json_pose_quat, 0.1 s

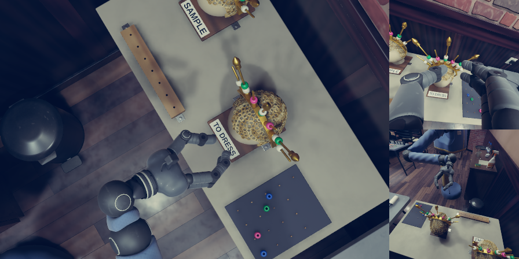R 633 -792 378, 39 -81 -44, -84 -51 19, 30, tips 0 -27 177, 15 26 178, -15 26 178. Base. Camera 575 -757 1520, 9 1 -100, -2 -100 -1
{"arm": {"position": [0.633, -0.792, 0.378], "rotation": [0.327, 0.764, -0.370, 0.416], "gripper": 0.030, "thumb": [0.000, -0.027, 0.177], "index": [0.015, 0.026, 0.178], "middle": [-0.015, 0.026, 0.178]}, "base": [0.000, 0.000, 0.000]}

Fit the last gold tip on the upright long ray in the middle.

{"done": true}
